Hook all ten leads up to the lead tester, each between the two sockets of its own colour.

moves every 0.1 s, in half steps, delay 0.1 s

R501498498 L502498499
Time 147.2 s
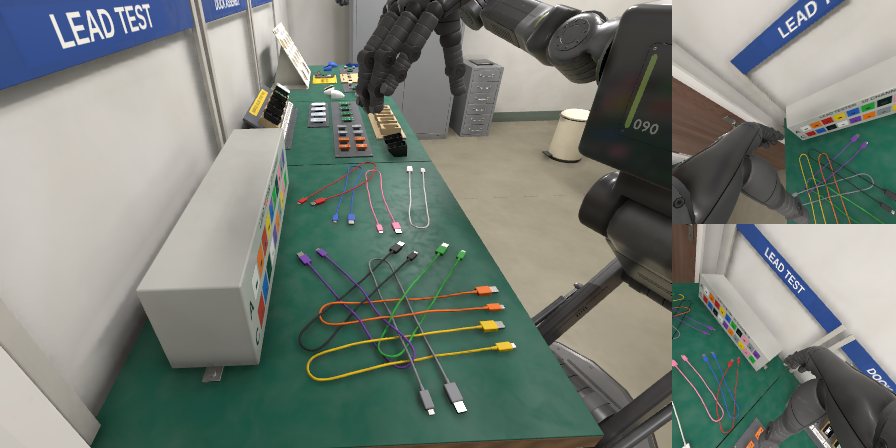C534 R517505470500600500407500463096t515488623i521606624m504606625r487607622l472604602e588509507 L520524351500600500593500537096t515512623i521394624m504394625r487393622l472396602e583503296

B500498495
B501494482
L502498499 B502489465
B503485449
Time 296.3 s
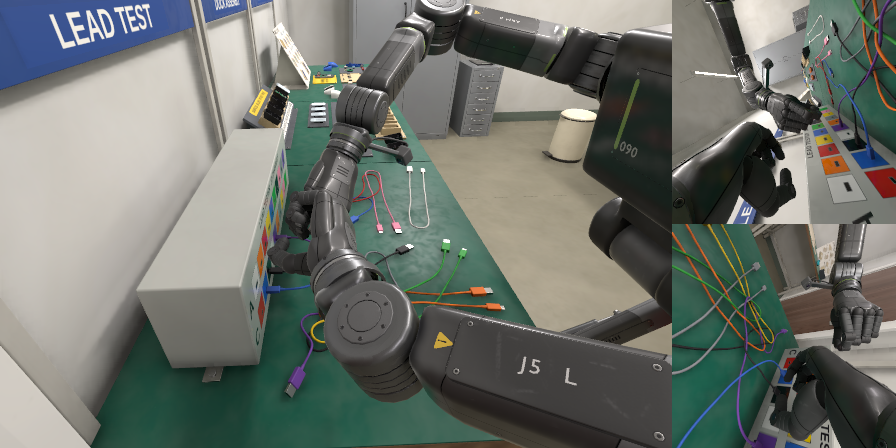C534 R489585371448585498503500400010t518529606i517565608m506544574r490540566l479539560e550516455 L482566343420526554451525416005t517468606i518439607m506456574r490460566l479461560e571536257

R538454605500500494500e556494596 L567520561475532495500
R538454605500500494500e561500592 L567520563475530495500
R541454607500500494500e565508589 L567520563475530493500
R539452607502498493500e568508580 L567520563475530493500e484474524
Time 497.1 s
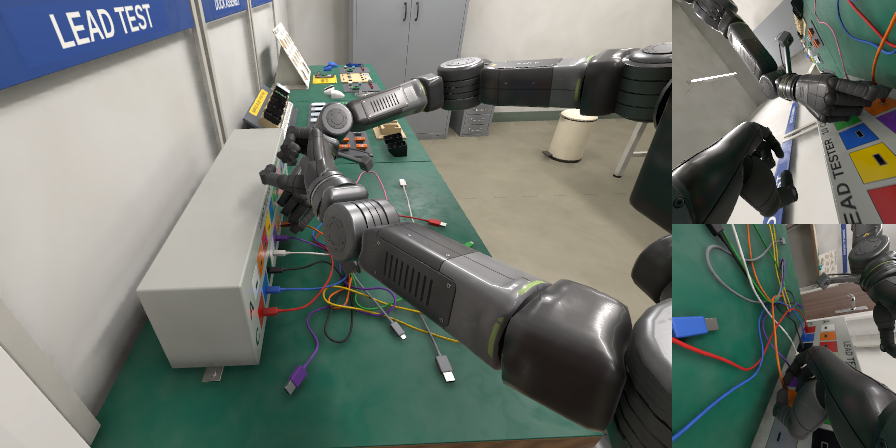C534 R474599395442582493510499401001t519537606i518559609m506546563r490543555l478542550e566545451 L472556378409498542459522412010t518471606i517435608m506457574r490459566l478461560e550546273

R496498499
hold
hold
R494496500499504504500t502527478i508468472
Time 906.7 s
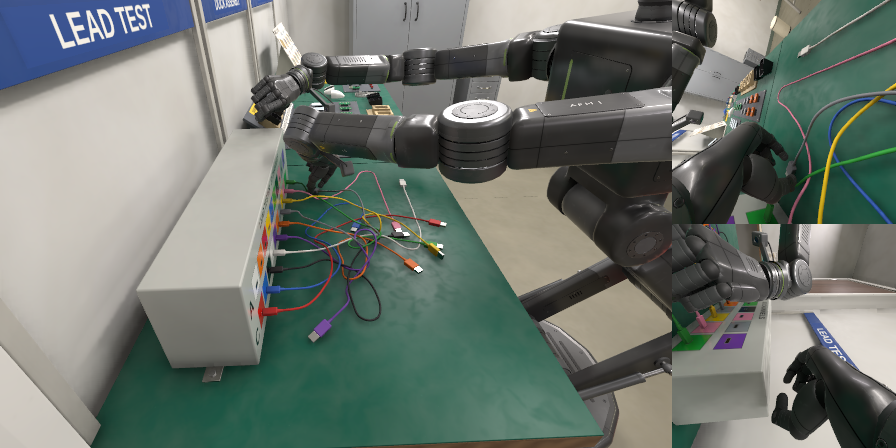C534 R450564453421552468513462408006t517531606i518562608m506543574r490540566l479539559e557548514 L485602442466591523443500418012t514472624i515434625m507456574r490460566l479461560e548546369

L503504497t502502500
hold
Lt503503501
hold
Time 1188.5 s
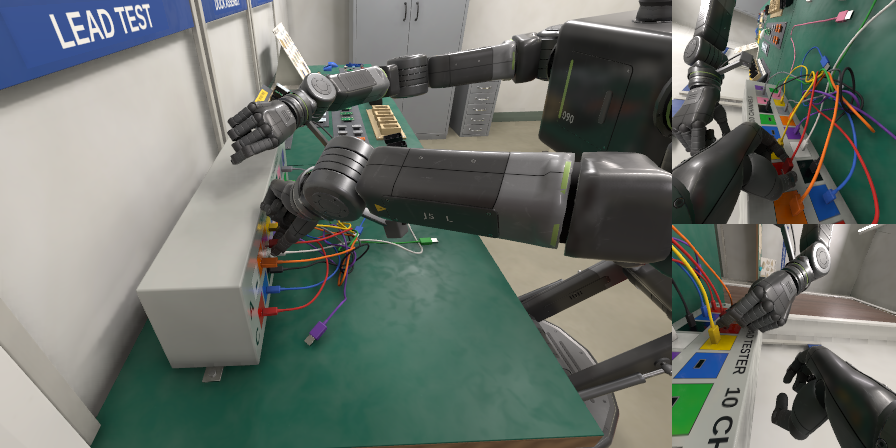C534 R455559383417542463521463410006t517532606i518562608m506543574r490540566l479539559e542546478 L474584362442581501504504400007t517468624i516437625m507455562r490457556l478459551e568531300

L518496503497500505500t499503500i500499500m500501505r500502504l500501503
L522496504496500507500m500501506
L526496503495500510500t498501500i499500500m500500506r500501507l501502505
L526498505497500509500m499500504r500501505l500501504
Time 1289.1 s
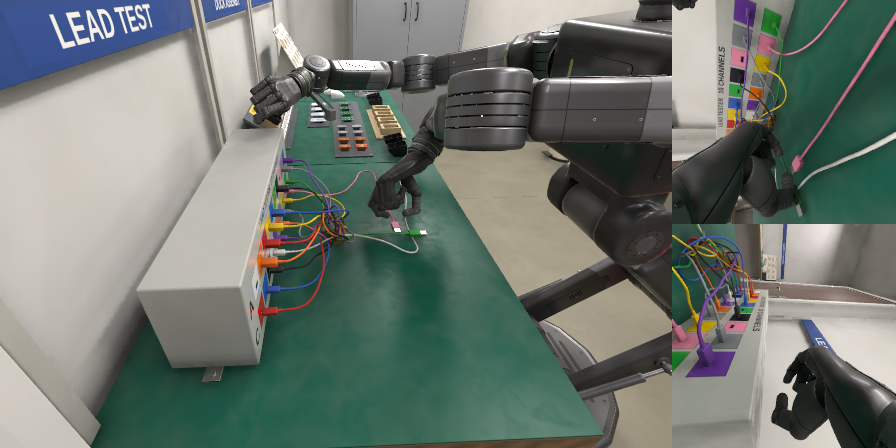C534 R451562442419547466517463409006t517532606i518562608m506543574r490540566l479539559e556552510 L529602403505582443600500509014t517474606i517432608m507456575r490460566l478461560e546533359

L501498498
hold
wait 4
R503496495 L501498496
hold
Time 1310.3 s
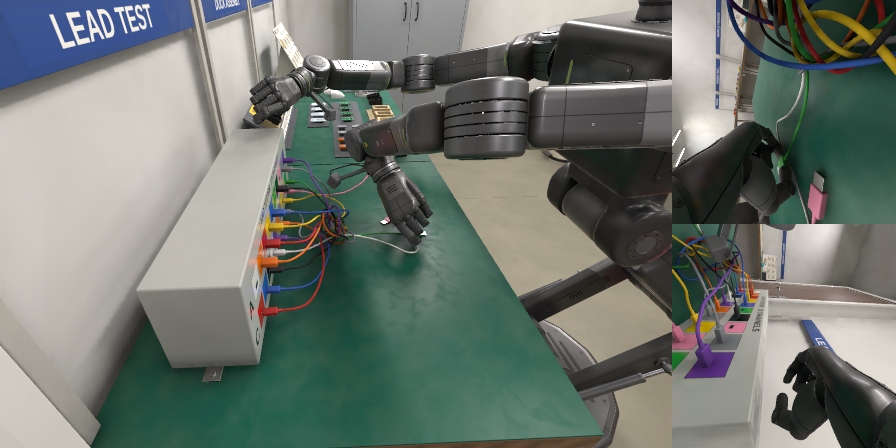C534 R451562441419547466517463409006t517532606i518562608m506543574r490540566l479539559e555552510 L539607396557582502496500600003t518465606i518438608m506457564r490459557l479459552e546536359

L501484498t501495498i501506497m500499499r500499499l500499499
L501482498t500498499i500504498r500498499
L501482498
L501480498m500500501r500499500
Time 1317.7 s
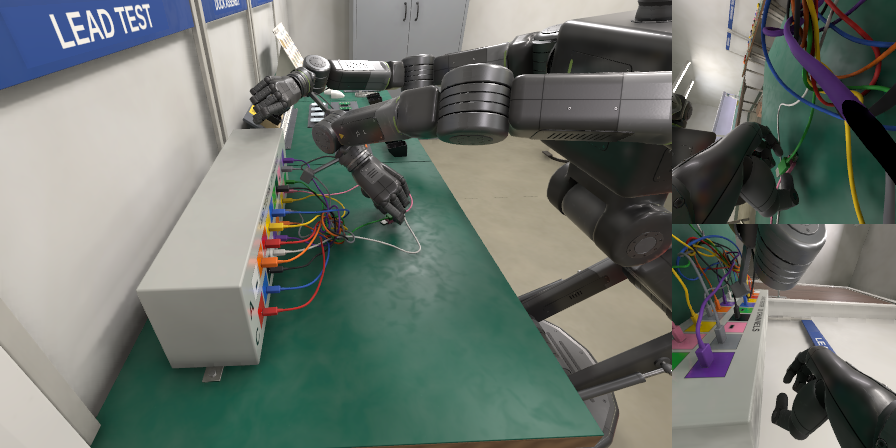C534 R451562441419547466517463409006t517532606i518562608m506543574r490540566l479539559e555552510 L528605411545587519453505588015t517474606i517432608m506457574r490460566l479461559e548536376

L501480498
L501482498
L502486499
hold
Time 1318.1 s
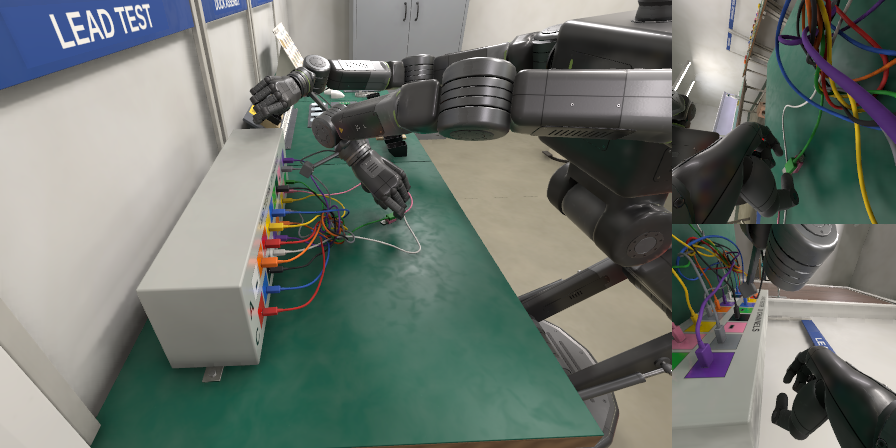C534 R451562441419547466517463409006t517532606i518562608m506543574r490540566l479539559e555552510 L528602411545587519453505588015t517474606i517432608m506457574r490460566l479461559e548534375

hold
L503498497
hold
hold
hold
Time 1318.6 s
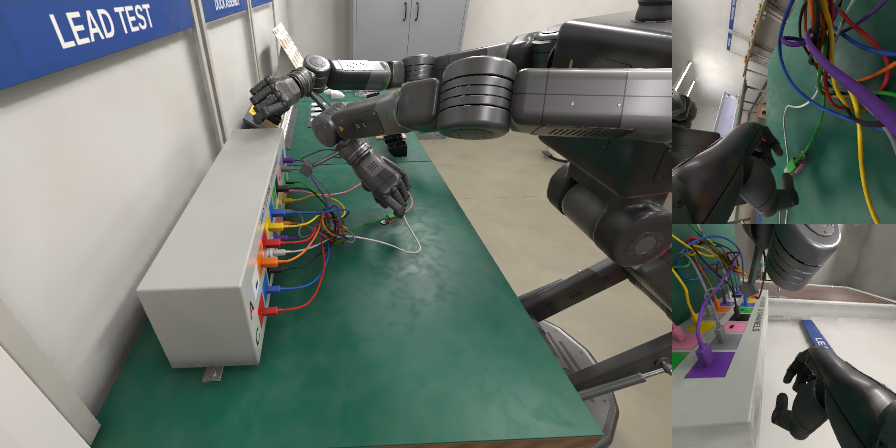C534 R451562441419547466517463409006t517532606i518562608m506543574r490540566l479539559e555552510 L528602411545587519453505588015t517474606i517432608m506457574r490460566l479461559e548534375

L502490499e503490510
L502484499e503484510
L504484499
hold
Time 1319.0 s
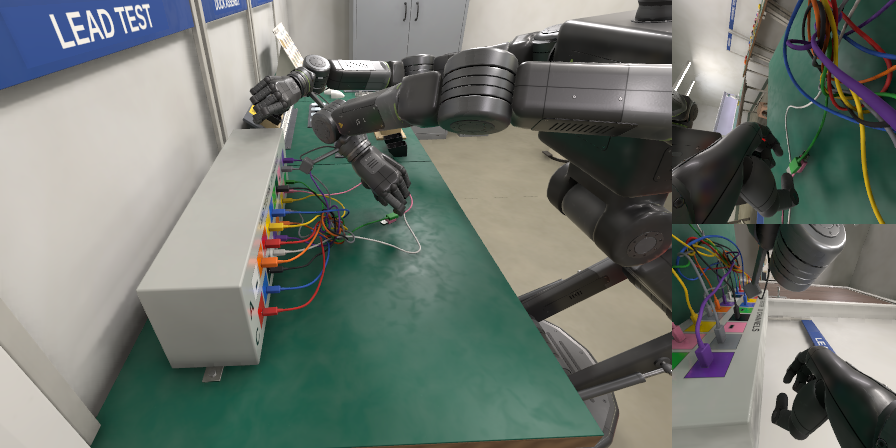C534 R451562441419547466517463409006t517532606i518562608m506543574r490540566l479539559e555552510 L528600411545587519453505588015t517474606i517432608m506457574r490460566l479461559e548532375

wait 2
L501498498t500501501i500499502
Lt500506509i498492511
Lt500519517i498478517
Lt499531515i498470512
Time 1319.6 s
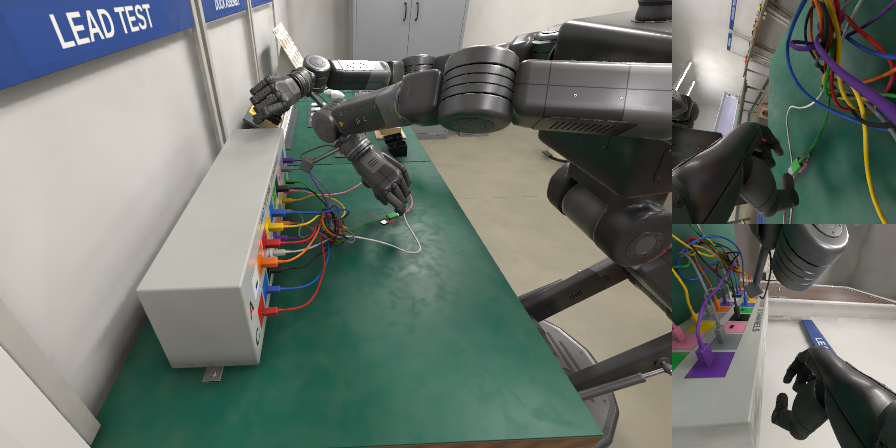C534 R451562441419547466517463409006t517532606i518562608m506543574r490540566l479539559e555552510 L528600411545587519453505588018t517476609i516429612m506457574r490460566l479461559e548531375

Lt500531507i500477505
Lt498519500i501486499
Li501494499
hold
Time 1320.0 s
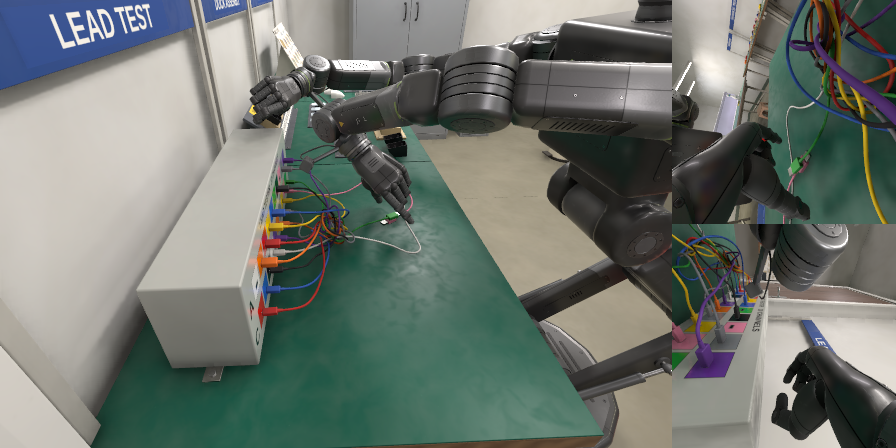C534 R451562441419547466517463409006t517532606i518562608m506543574r490540566l479539559e555552510 L528600411545587519453505588068t517510624i515397624m506457574r490460566l479461559e548531375

hold
hold
L498488494506500498500t500490501i500505501
L495478491511502495500t500484502i500511502e498490494
L493476490511502495500t500485501i500512501e501486496
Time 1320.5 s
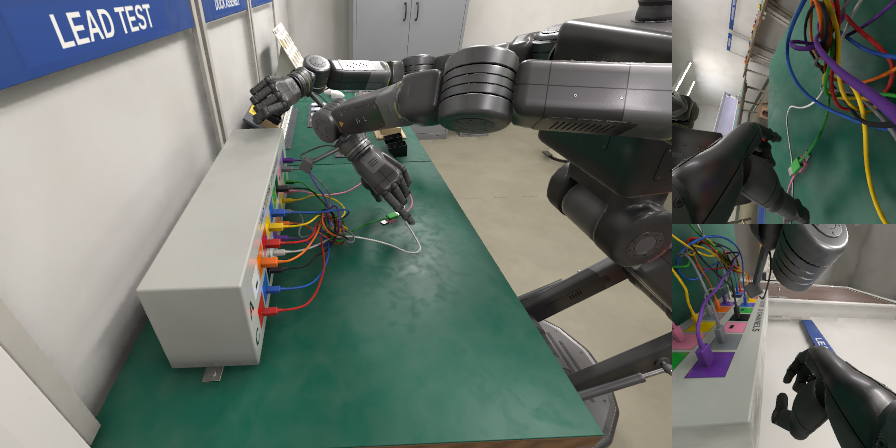C534 R451562441419547466517463409006t517532606i518562608m506543574r490540566l479539559e555552510 L528599411545587520453504588068t515509624i515396624m506457574r490460566l479461559e548531375

L495480491509502495500t500488500i500513500e500488500
L498490494t500490500i500511500
L501496496504500499500t500487500i500512500
L502502499t500488500i500512500
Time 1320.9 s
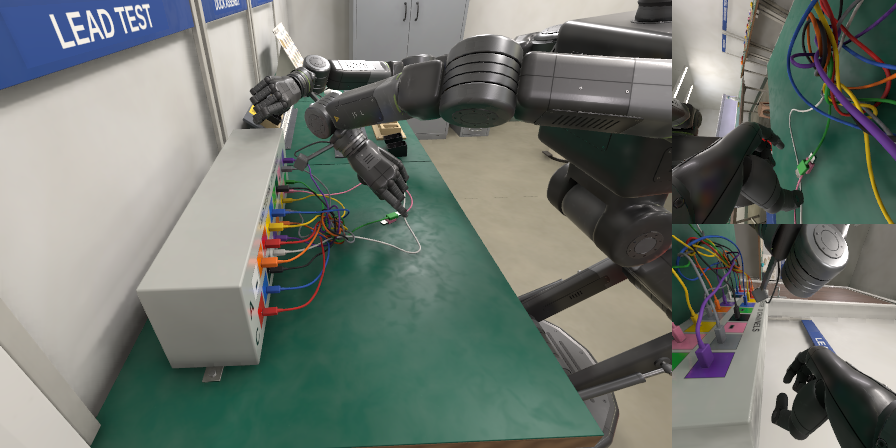C534 R451562441419547466517463409006t517532606i518562608m506543574r490540566l479539559e555552510 L527595410548584525454501589042t515491625i515413625m506457574r490460566l479461559e548528373

Lt500490500i500512500
L504502499t500492500i500512500
L503502497t500499500i500504500
L503502497t501486497i501515497m500500499r500500499
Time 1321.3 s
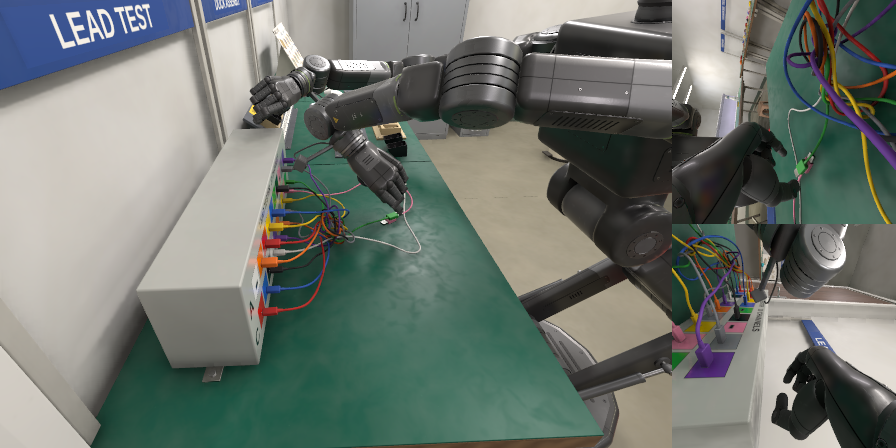C534 R451562441419547466517463409006t517532606i518562608m506543574r490540566l479539559e555552510 L527596410548584525454500589021t515478625i515428626m506457574r490460566l479461559e548528373

L501502498t500499500i500502500m500500501r499500500
L501502498t500495499i500504499m500499500
L503502497t502479493i503520493m500500498r500499498l500500499
L504502499t499500500i499499500m499500500r500500501l500500501
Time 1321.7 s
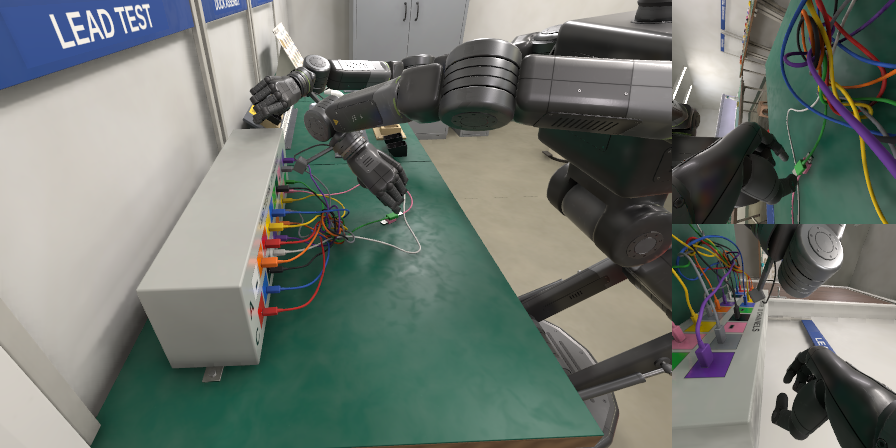C534 R451562441419547466517463409006t517532606i518562608m506543574r490540566l479539559e555552510 L527597410548584525454500589012t515473624i516435625m506457574r490460566l479461559e548529373

L504502499t500494499i500505499m500500499r500500499l500501500
Lt499512504i498487504m500500502r500500501l500500501
L501502498m500500501
L501502498
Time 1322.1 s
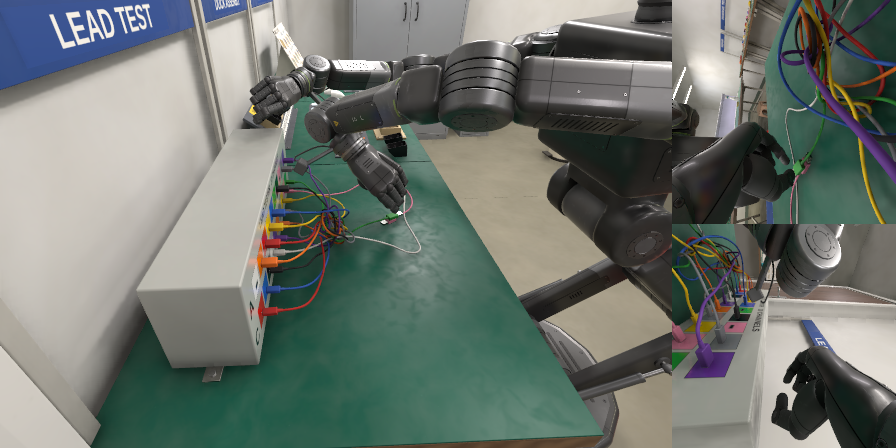C534 R451562441419547466517463409006t517532606i518562608m506543574r490540566l479539559e555552510 L527598410548584525454500589002t516465623i516441624m506456573r490460565l478461559e548529374

L503502497t500503500
L504502499
hold
L502502499e501514502
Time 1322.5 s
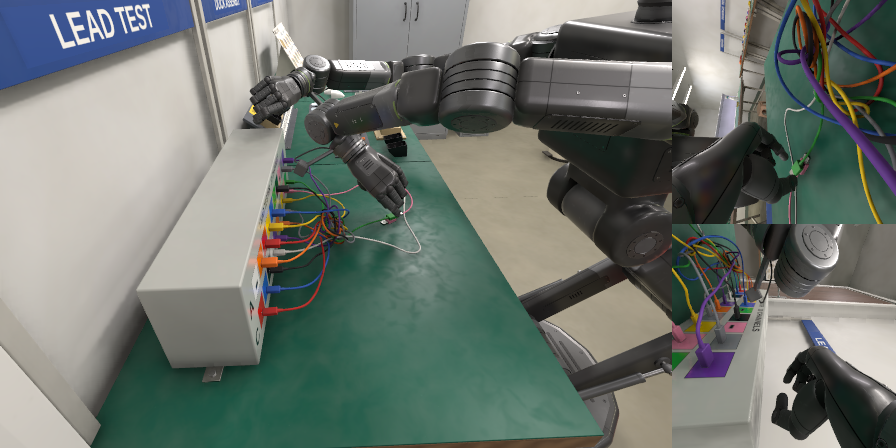C534 R451562441419547466517463409006t517532606i518562608m506543574r490540566l479539559e555552510 L527599410548584525454500589012t515473624i515434626m506456574r490460566l478461560e548530374

L501502498
L503502497
L503502497
hold
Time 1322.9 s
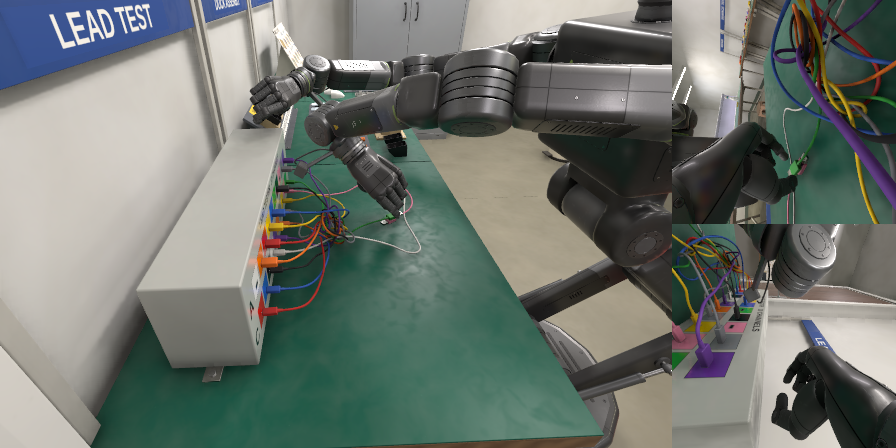C534 R451562441419547466517463409006t517532606i518562608m506543574r490540566l479539559e555552510 L527599410548584525454500589013t515473624i515434626m506456574r490460566l478461560e547532373

L501502498
hold
hold
hold
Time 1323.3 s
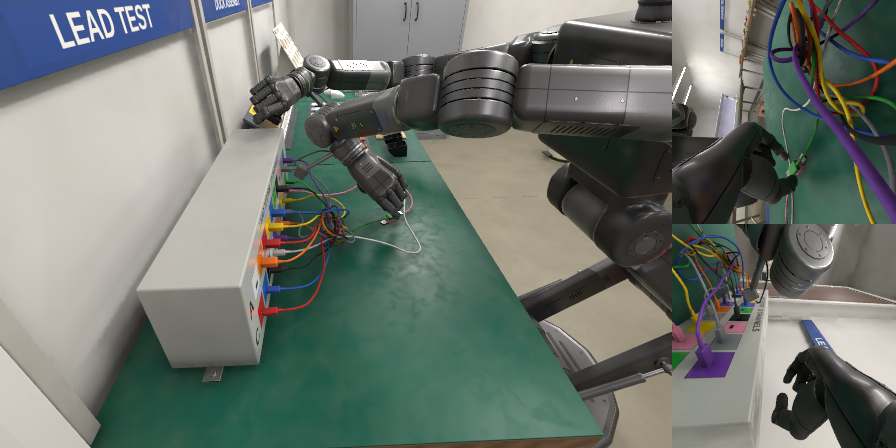C534 R451562441419547466517463409006t517532606i518562608m506543574r490540566l479539559e555552510 L527600410548584525454500589013t515473624i515434626m506456574r490460566l478461560e548532373

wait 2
L504504499
L504510501
L504514501
L502510499
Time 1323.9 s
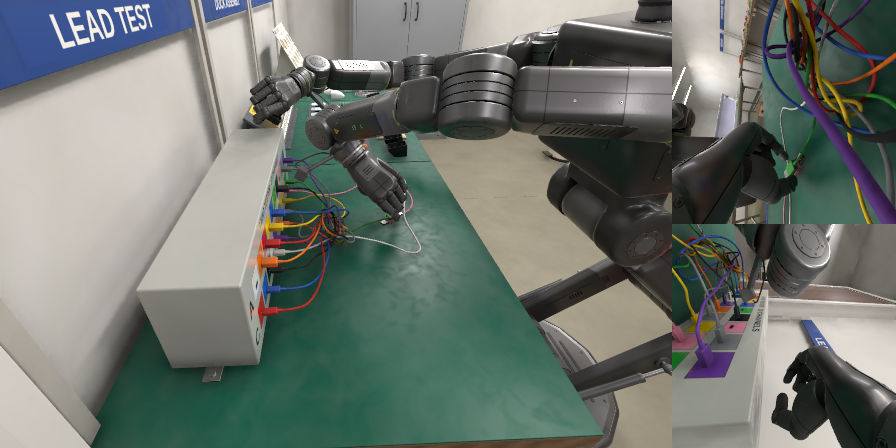C534 R451562441419547466517463409006t517532606i518562608m506543574r490540566l479539559e555552510 L527602410548584525454500589013t515473624i515434626m506456574r490460566l478461560e548533374

L501506498
hold
L503500497
hold
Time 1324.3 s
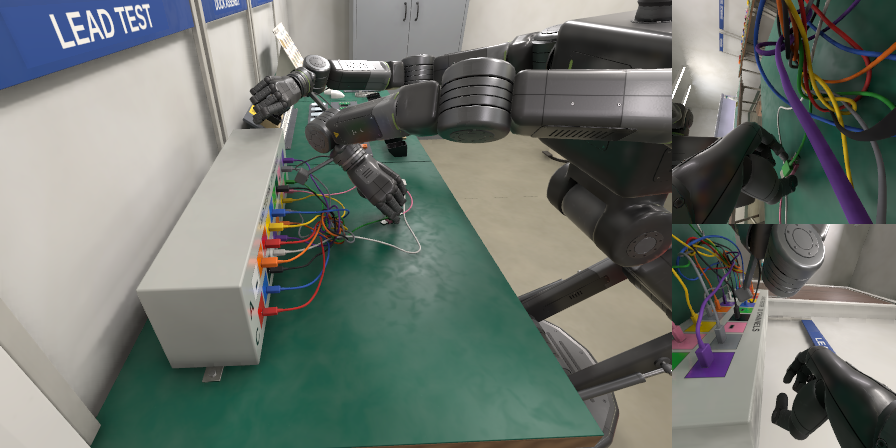C534 R451562441419547466517463409006t517532606i518562608m506543574r490540566l479539559e555552510 L527603410548584525454500589013t515473624i515434626m506456574r490460566l478461560e548534374

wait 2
Lt500494500i500505500
hold
Li500506500
Lt500496500i501506500
Lt499500500i500503500
